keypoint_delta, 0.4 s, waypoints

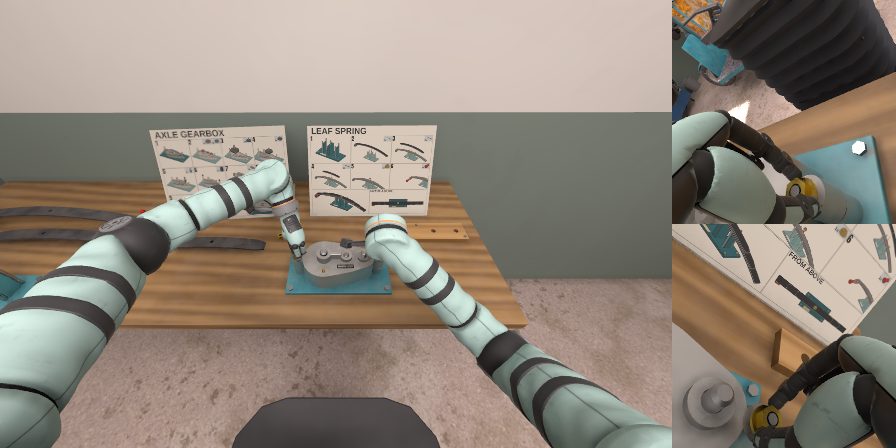R 116 498 366, 0 100 1, 37 -1 93, 8, tips 11 24 104, 14 51 105, 5 38 52. L -103 498 363, 0 100 1, -55 0 83, 7, tips 16 -25 105, 17 -52 105, 6 -38 53. Base. Head 0 41. Camera 588, 0 73 69, 100 0 0

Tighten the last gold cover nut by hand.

R498500501528500494475501499t501497499i500504500m500500500 L500500500481499479517499519t500505499i499494500m500501504 B500500500
